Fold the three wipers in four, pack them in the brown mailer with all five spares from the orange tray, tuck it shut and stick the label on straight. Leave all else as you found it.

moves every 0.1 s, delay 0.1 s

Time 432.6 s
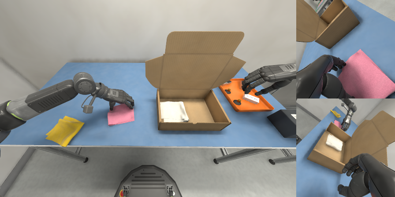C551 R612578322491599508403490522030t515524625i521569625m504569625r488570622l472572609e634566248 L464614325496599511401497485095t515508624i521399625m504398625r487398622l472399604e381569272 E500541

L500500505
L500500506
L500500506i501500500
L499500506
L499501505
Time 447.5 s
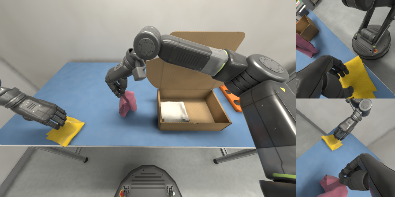C551 R472577318495600503400495500000t517542625i525552626m504548626r487547622l472549610e574546304 L399600293480598503404480517032t515476624i521430626m504430625r487429622l472427609e364553227 E500541

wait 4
R501497499 L501497499
R501491498e495505500 L501491499501500501500e500494499
R501483498501500500500e492506498 L501483499e500486498
R501475498e490502495 L501475498e500479498
R501471498e489495494 L501471498e501479500
R501471499e489492494 L501471499e501481501
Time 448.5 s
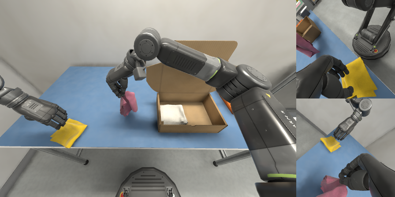C549 R472576321495600504400495500000t517542625i525552626m504548626r487547622l472549610e572553307 L399600297480598504404479517032t515476624i521430626m504430625r487429622l472427609e364555230 E500541

R501476499e491490494 L501475500e501483501
R501479500e492488494 L501478500e501483500
R501479500e493487494 L501479499e501483500
R501479499e493488494 L501479499e501484500
R501480499e493488494 L501479499e501484500
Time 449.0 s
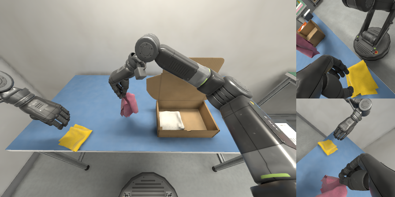C546 R472577328495600504400495500000t517542625i525552626m504548626r487547622l472549610e568561310 L399601303480598504404479517032t515476624i521430626m504430625r487429622l472427609e365558237 E500541

R501479499e492488494 L501478500e501483501
R501480500e492489494 L501479500e501484501
R501485500e492492494 L501484500e501485500
R501492500499500500500e492500495
hold
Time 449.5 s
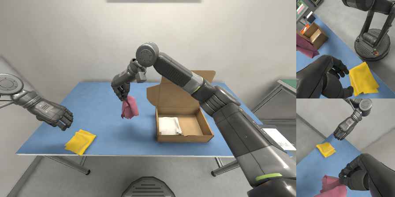C544 R472581333495600504400495500000t517542625i525552626m504548626r487547622l472549610e565568312 L399604308480598504404479517032t515476624i521430626m504430625r487429622l472427609e365563242 E500541

hold
hold
hold
hold
hold
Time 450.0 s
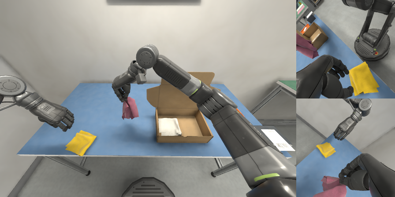C544 R472581333495600503400495500000t517542625i525552626m504548626r487547622l472549610e564570311 L399605309480598504404479517032t515476624i521430626m504430625r487429622l472427609e365563242 E500541

B500501500
R501499499 B499505500
B499510500
B498517500
B498523500
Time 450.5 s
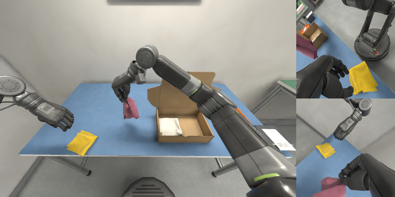C544 R472581333495600503400495500000t517542625i525552626m504548626r487547622l472549610e563569311 L399605309480598504404479517032t515476624i521430626m504430625r487429622l472427609e364562242 E500541

B497529500
B496534500
B495539500
B495544500
B495548500
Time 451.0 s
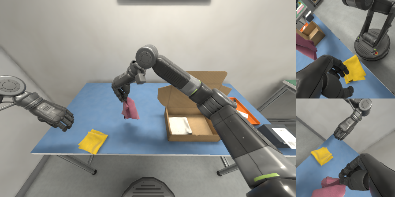C544 R472581333495600503400495500000t517542625i525552626m504548626r487547622l472549610e565569312 L399605309480598504404479517032t515476624i521430626m504430625r487429622l472427609e367562242 E500541

B494552500
B493555500
B493559500
B493561501
B493563501
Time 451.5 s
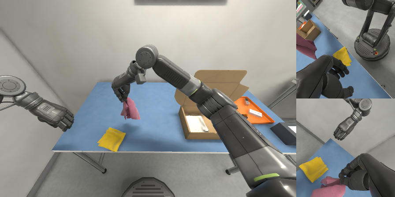C544 R472581333495600503400495500000t517542625i525552626m504548626r487547622l472549610e567569312 L399605309480598504404479517032t515476624i521430626m504430625r487429622l472427609e368562243 E500541

B493564500
B493565500
B492565500
B492564500
B493562500
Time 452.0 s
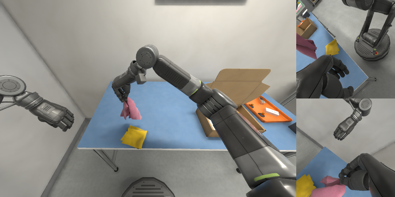C544 R472582333495600503400495500000t517542625i525552626m504548626r487547622l472549610e567569312 L399605309480598504404479517032t515476624i521430626m504430625r487429622l472427609e369562242 E500541

B493562501
B493559500
B494556500
B494552500
B494549500
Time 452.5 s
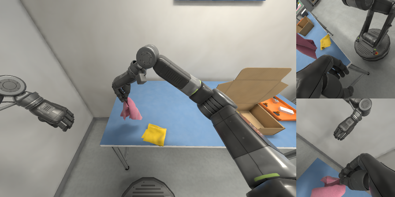C544 R473581333495600503400495500000t517542625i525552626m504548626r487547622l472549610e567570312 L400605309480598504404480517032t515476624i521430626m504430625r487429622l472427609e369563243 E500541

B495545500
B496539500
L502499499499500500500 B496534501
B496530500
L502498499 B497524500
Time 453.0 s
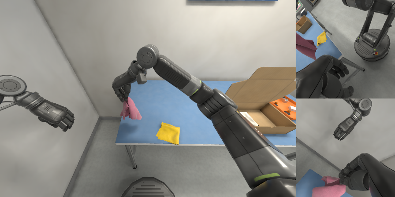C544 R473581333495600503400495500000t517542625i525552626m504548626r487547622l472549610e566570312 L400605309480598503404480517032t515476624i521430626m504430625r487429622l472427609e368563243 E500541

B498517500
B499511500
B500505500
hold
hold
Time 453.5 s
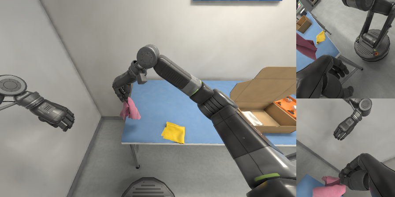C544 R473581333495600503400495500000t517542625i525552626m504548626r487547622l472549610e565570312 L400605309480598503404480517032t515476624i521430626m504430625r487429622l472427609e366563243 E500541

hold
hold
hold
R501499499 E500501
E500511
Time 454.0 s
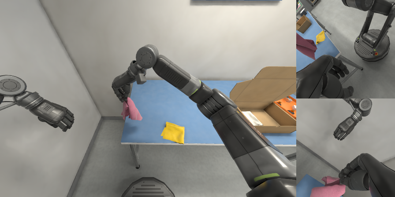C544 R472581333495600503400495500000t517542625i525552626m504548626r487547622l472549610e564569312 L399605309480598503404480517032t515476624i521430626m504430625r487429622l472427609e366563243 E500541

E500530
E500544
E500541
hold
hold
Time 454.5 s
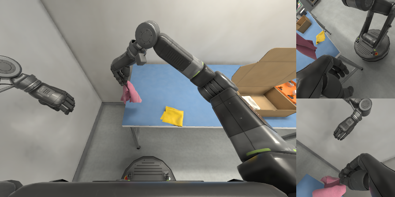C553 R472578335495600503400495500000t517542625i525552626m504548626r487547622l472549610e564566313 L399602310480598503404480517032t515476624i521430626m504430625r487429622l472427609e365560244 E500550

hold
hold
hold
hold
hold
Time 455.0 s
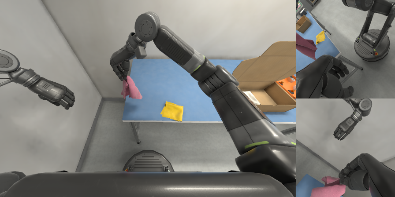C554 R472578335495600503400495500000t517542625i525552626m504548626r487547622l472549610e564566314 L399601310480598503404480517032t515476624i521430626m504430625r487429622l472427609e365559244 E500552

hold
hold
hold
hold
hold
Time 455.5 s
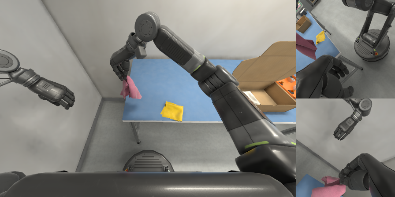C554 R472578335495600503400495500000t517542625i525552626m504548626r487547622l472549610e564566314 L399601310480598503404480517032t515476624i521430626m504430625r487429622l472427609e365559244 E500552

hold
hold
hold
hold
hold
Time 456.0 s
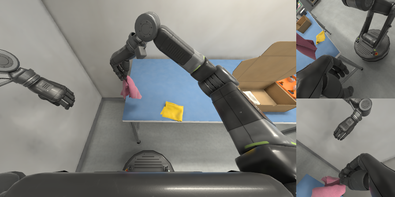C554 R472578335495600503400495500000t517542625i525552626m504548626r487547622l472549610e564566314 L399601310480598503404480517032t515476624i521430626m504430625r487429622l472427609e365559244 E500552

hold
hold
hold
hold
hold
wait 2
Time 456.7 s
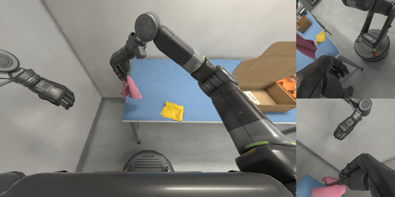C554 R472578335495600503400495500000t517542625i525552626m504548626r487547622l472549610e564566314 L399601310480598503404480517032t515476624i521430626m504430625r487429622l472427609e365559244 E500552

hold
R503498500500501500500 L505498502500497499500t500499500i500501500r500501500l500501500
R506498501500502501500 L509498506500494498500m500501500
R508498502500503501500 L512498508500492497500
R509499502500504501500 L513499509500491497500
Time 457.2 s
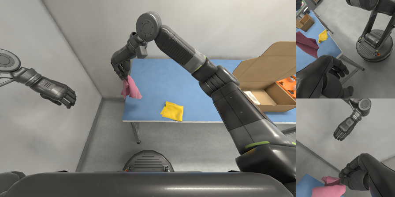C554 R474577336495600503400495502000t517542625i525552626m504548626r487547622l472549610e565566314 L401601312482598502403481512030t515476624i521430626m504430625r487430622l472428609e366560245 E500552

R508498502500504501500 L513499509500490496500
R508497502501504501500 L513499509501489496500
R509497503501504501500 L514499509501489496500
R510497503500504501500 L515499509501489496500
R511498503500505501500 L516498511500488495500
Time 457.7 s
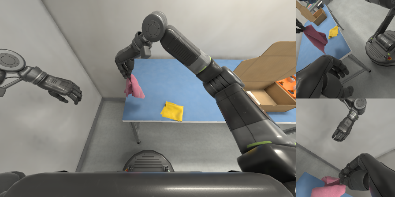C554 R477577337494600504401493508000t517542625i525552626m504548626r487547622l472549610e569566313 L408601317488599500401488495030t515475624i521431626m504431625r487430622l472428609e366561247 E500552

R511498503500505501500 L517498511500487495500
R511498503500505501500 L518498511501487494500
R511497503500505501500 L518499510501487494500
R512497504501506501500 L518499510501486494500
R512498504501505501500 L519499511501486494500
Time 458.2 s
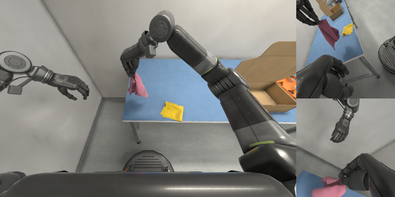C554 R482576339492600504402492516000t517542625i525552626m504548626r487547622l472549610e573567312 L415601322497600499403496475030t515475624i521431626m504431625r487430622l472428609e367563249 E500552

R512498504500505501500 L520499511501486494500
R512498504500506501500 L520499511501486493500
R512497504500506501500 L520499511501485493500
R513497504501506501500 L521499511501484493500
R514497504501506501500 L522499510501484493500
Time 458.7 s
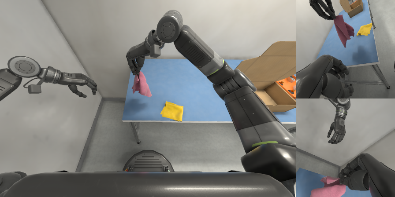C554 R487576342491599506404490526000t517542625i525552626m504548626r487547622l472549610e578568311 L425601329509600500414508450030t515475624i521431626m504431625r487430622l472428609e367565250 E500552

R514497504500506501500 L522500511502484492500
R514497505500506501500 L522501512503484492500
R513497505500507501500 L523501512503484492500
R514497505501507501500 L524501512503484492500
R514497505501507501500 L524502511503483492500
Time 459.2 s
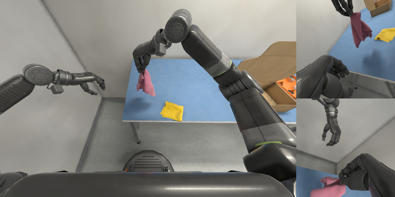C554 R494575345490599507408488537000t517542625i525552626m504548626r487547622l472549610e583568309 L436602335521597507432520429030t515475624i521431626m504431625r487430622l472428609e367567251 E500552

R514497505500506502500 L524502510504483492500
R514497505500507502500 L525502510504483492500
R514497504500507501500 L525502509503483491500
R515498504501507501500 L525502507503483491500
R514498504501506501500 L524501505503483491500e509520509
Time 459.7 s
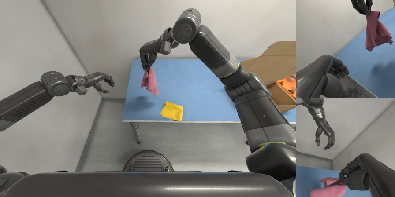C554 R500574348489599509413486547000t517542625i525552626m504548626r487547622l472549610e588568307 L448604341531593520459532415030t515475624i521431626m504431625r487430622l472428609e369573254 E500552

R514497505500506501500 L524501503503483491500
R514497505500506501500 L523500501503483490500
R514497505500507501500 L523500499502483490500
R514497505501507502500 L523499498502483490500
R515496505501507502500 L523499497501483489500
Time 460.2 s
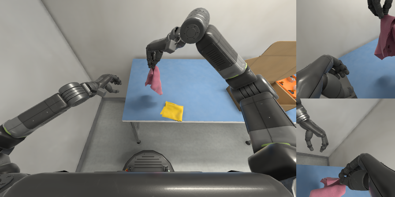C554 R506573351488599510419484556000t517542625i525552626m504548626r487547622l472549610e593569305 L460604343538586533490540409030t515475624i521431626m504431625r487430622l472428609e376586258 E500552

R516497505501507501500 L522498497501483489500
R516497505500508501500 L522498497501483489500
R515497505500507501500 L522498497501483489500
R514497505500507501500 L521499497501483489500
R513498504501506501500 L521499497501484489500
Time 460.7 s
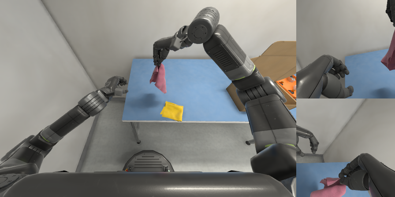C554 R513572354487598513427482566000t517542625i525552626m504548626r487547622l472549610e597569303 L470603342542578546524540411030t515475624i521431626m504431625r487430622l472428609e391606261 E500552

R511498504501506501500 L521499497501485489500
R509498503500505501500 L520499496501487490500e538523502
R507498502500504501500 L519499496502487490500e536520500
R505498501 L518499496503489490500e534518497
L517499496504490490500e533518495
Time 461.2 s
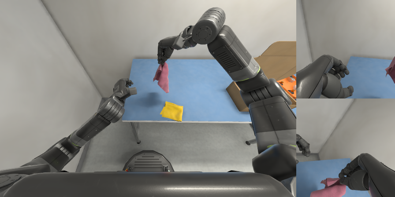C554 R518572356486598514433480572000t517542625i525552626m504548626r487547622l472549610e600569301 L480603342543569559552535422030t515475624i521431626m504431625r487430622l472428609e410620263 E500552

R501498500 L516499497504490490500e531515494
L516499497504491489500
L516499497504492489500
L515499496504492489500
L514498496505492488500
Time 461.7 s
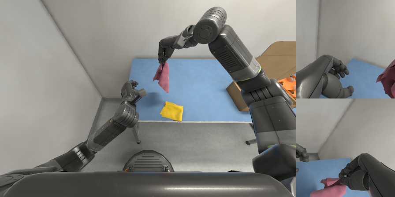C554 R518571357486598515433480572000t517542625i525552626m504548626r487547622l472549610e600569301 L488602341545556570569528433030t515475624i521431626m504431625r487430622l472428609e425627260 E500552

L513498496505493488500
L513498496505494488500
L512498497504494488500e519505492
L511499497504494488500e518504493
L511499497504494488500e517503493
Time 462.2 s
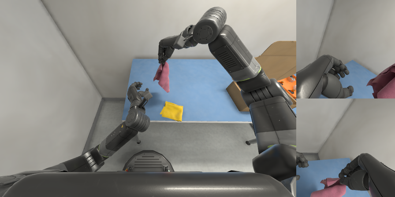C554 R518571357486598515433480572000t517542625i525552626m504548626r487547622l472549610e600569301 L494601340546543578580519443030t515475624i521431626m504431625r487430622l472428609e437631255 E500552

L510498497504495489500
L509498497504495490500
L509498496504495490500
L508499497504495490500
L507498497504496491500
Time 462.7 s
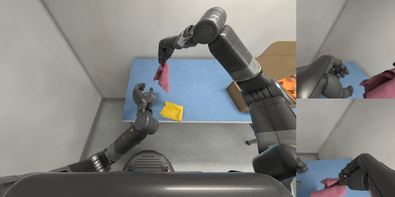C554 R518571357486598515433480572000t517542625i525552626m504548626r487547622l472549610e600569301 L500600339545527585588506452030t515475624i521431626m504431625r487430622l472428609e445632251 E500552

R499499499 L506499498503497493500
L504498498502498495500
hold
hold
hold
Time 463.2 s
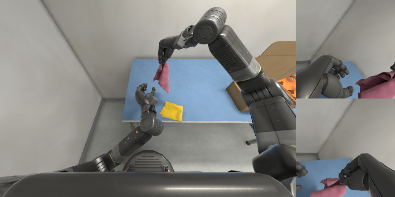C554 R518571357486598515433480572000t517542625i525552626m504548626r487547622l472549610e600569301 L502600339543520588590500456030t515475624i521431626m504431625r487430622l472428609e449633249 E500552

hold
hold
R498499499 L498500500
R497499499 L497500500
hold
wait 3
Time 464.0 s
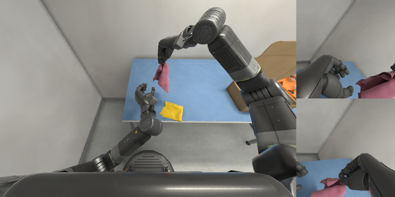C554 R518571357486598515433480572000t517542625i525552626m504548626r487547622l472549610e600569301 L502600339543520588590500456030t515475624i521431626m504431625r487430622l472428609e449633249 E500552

hold
hold
hold
hold
hold
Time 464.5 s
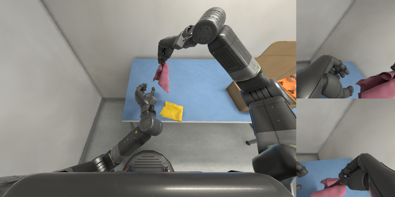C554 R518571357486598515433480572000t517542625i525552626m504548626r487547622l472549610e600569301 L502600339543520588590500456030t515475624i521431626m504431625r487430622l472428609e449633249 E500552

hold
hold
hold
hold
L500501505
L501504511
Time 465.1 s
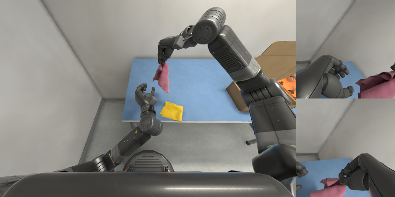C554 R518571357486598515433480572000t517542625i525552626m504548626r487547622l472549610e599569301 L502600339543520588590500456030t515475624i521431626m504431625r487430622l472428609e449633249 E500552

L503506518
L504507521501499500500e503497514
L505506523e504496516
L506506523e504495517
L506505522e502493521
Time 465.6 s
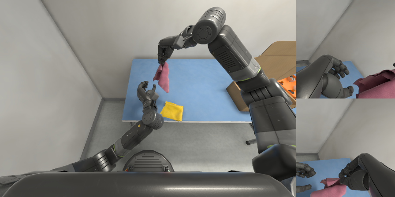C554 R518571357486598515433480572000t517542625i525552626m504548626r487547622l472549610e599569301 L504603347542519588590500457030t515475624i521431626m504431625r487430622l472428609e450631254 E500552

L507504521e498491525
L506502519e499492523
L505501515e499492520
L503500508e499495512
hold
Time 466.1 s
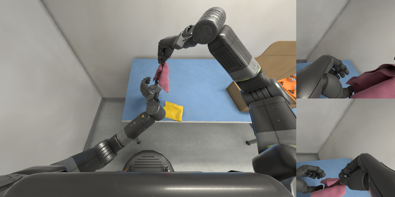C554 R518571357486598514433480572000t517542625i525552626m504548626r487547622l472549610e599569301 L507605358542519589590500457030t515475624i521431626m504431625r487430622l472428609e450628264 E500552

hold
hold
hold
hold
hold
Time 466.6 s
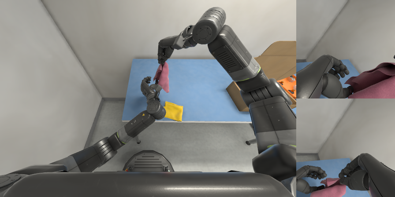C554 R518571357486598515433480572000t517542625i525552626m504548626r487547622l472549610e599569301 L507605359542519588590500457030t515475624i521431626m504431625r487430622l472428609e450627266 E500552

R499499499
L499499499t500497500i500505500m500503500r500504500l500504500
Lt500496500i500506500m500504500r500505500l500505500
L499499500t500496500i500506499m500504500r500505500l500505500
L500499500t500496500i500506499m500504500r500505500l500505500
L500499500t500496500i500505500m500504500r500505500l500505500
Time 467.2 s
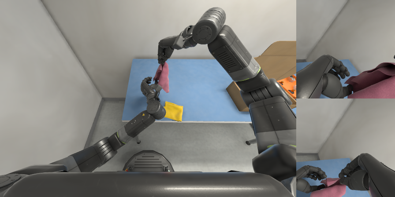C554 R518572357486598514433480572000t517542625i525552626m504548626r487547622l472549610e599569301 L507605359542520588590500457020t515471624i521437625m504435625r487435622l472433609e450627266 E500552

L500499500t500496500m500504500r500505500l500506500
L499499500t500496500i500504500m500504500r500506500l500506500
Lt500496500i500505500m500504500r500506500l500506500
Lt500496500i500505500m500504500r500506500l500506500
Lt500496500i500505500m500504500r500506500l500506500
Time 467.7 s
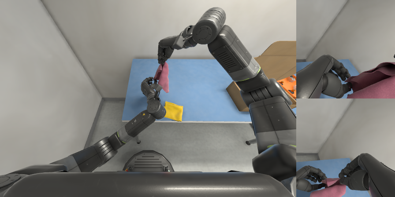C554 R518572357486598514433480572000t517542625i525552626m504548626r487547622l472549610e599569301 L508605359542519588590500457008t515465624i521444625m504441625r487444622l472442610e450627266 E500552

Lt500496500i500505500m500504500r500506500l501506500
Lt500496500i500505499m500504500r500506500l501506500
Lt500496500i500506499m500504500
Lt500495500m500505500
Lt500493500m500505500
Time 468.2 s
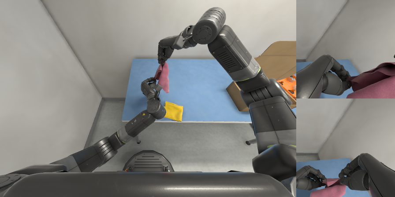C554 R518572357486598515433480572000t517542625i525552626m504548626r487547622l472549610e600569301 L508605359542519588590500457000t515462625i522449626m504447625r487453622l473451610e450627266 E500552

Lt500492499m500505500
Lt501491499i499503499m499500500
Lt503478491i498513495m500504497
Lt505461481i497522489m501510494
Lt507455473i496528485m501513493
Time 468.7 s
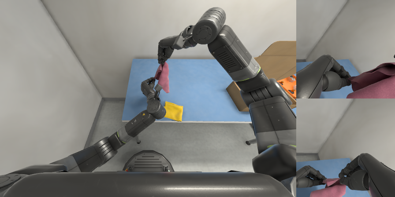C554 R518572357486598515433480572000t517542625i525552626m504548626r487547622l472549610e599569301 L508605359542519588590500457000t514456625i522449626m504451625r487453622l473451610e450627266 E500552

Li496527486
Lt507458475m500513493
Lt507459475
hold
hold
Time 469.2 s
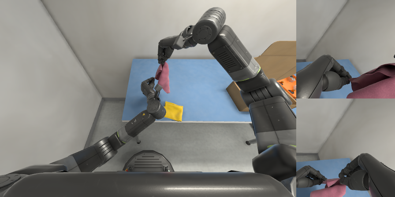C554 R518572357486598514433480572000t517542625i525552626m504548626r487547622l472549610e599569301 L508605359542520588590500457000t514453624i522449626m504452625r487453622l473451610e450627266 E500552

hold
hold
hold
hold
hold
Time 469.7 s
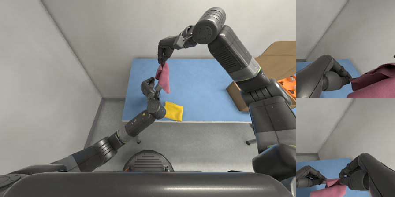C554 R518572357486598514433480572000t517542625i525552626m504548626r487547622l472549610e599569301 L508605359542520588590500457000t514453624i522449626m504452625r487453622l473451610e450627266 E500552

hold
hold
hold
hold
L497497498500502503500
R499499499500500501500 L493495498501504506500
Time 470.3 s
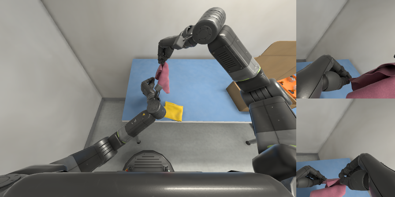C554 R518572357486598514433480572000t517542625i525552626m504548626r487547622l472549610e599569301 L508605359543520588590500457000t514453624i522449626m504452625r487453622l473451610e450627266 E500552

R499499499500500502500 L490493499502506508500
R499499498500500502500 L489493499502506508500
R499499498500500502500 L489492499502507509500
R499499498499500502500 L489491499502507510500
R499499499499499502500 L488490499503508512500
